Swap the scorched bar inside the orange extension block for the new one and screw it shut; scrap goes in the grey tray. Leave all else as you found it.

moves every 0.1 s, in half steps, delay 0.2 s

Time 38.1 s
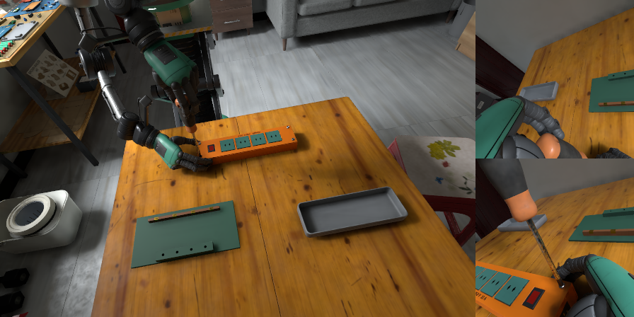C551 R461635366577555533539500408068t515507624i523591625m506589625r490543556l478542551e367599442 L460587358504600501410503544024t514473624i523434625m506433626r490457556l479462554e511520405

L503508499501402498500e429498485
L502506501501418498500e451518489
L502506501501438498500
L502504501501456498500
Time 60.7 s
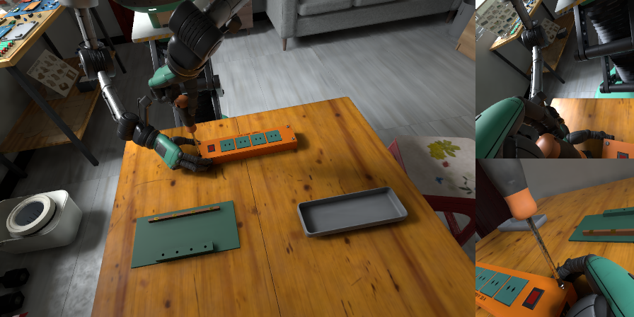C551 R461635366577555533540500408068t515506624i524591625m507589625r490543556l478542551e367599442 L461586358496600498593503463024t514473624i523435625m506433626r490457556l479462554e530528414

L496506505498390499500e551442555
L497504503498408499500
L497504503499426502500e508434523
L499506502499436502500
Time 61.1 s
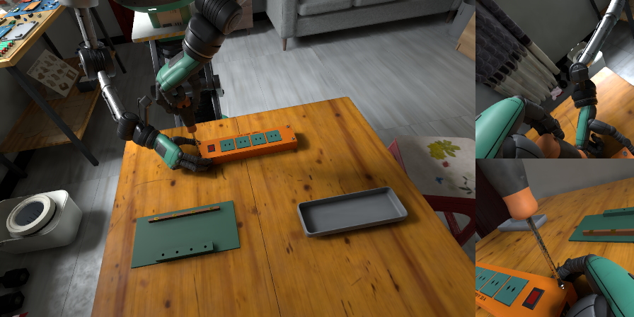C551 R461635366577555533540500408068t515506624i524591625m507589625r490543556l478542551e367599442 L460586359499600496596503528024t514473624i523435625m506433626r490457556l479462554e541518425

L499506504500440500500
L498506506501442498500e486464499
L497506503501442498500e500506496
Re499498497 L498506499500440500500e506536491
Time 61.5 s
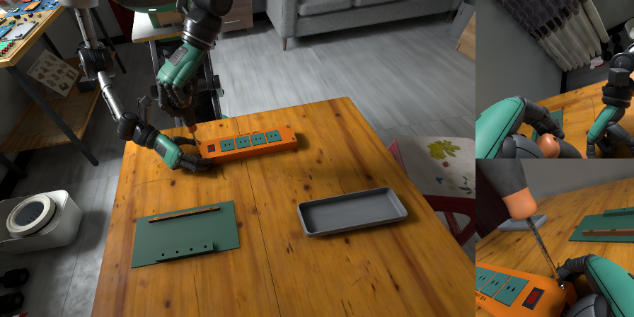C551 R461635366577555533540500408068t515506624i524591625m507589625r490543556l478542551e367599442 L460586359499600495574504567024t514473624i523435625m506433626r490457556l479462554e539506426

L499508497500430500500e498546482
L498508499501410498500e479536466
L496506499501394498500e448518447
L497506497499388497500
